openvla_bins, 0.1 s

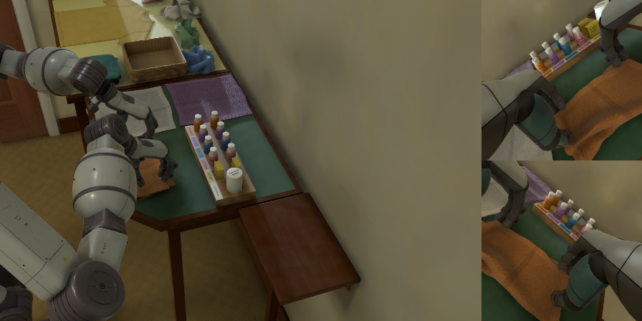R -255 48 1540, -5 74 67, 85 -32 41, 44, tips 21 25 153, 30 91 155, 6 90 155. L -327 -69 1665, -8 75 65, -96 12 -25, 43, tips 21 -26 153, 30 -90 154, 6 -90 154. Base. Camera 1134, 3 -73 -68

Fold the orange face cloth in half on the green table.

128 129 129 128 128 128 95 128 128 128 128 128 128 128 128 128 128 129 129 128 128 128 93 128 128 128 128 128 128 128 128 128 128 128 128
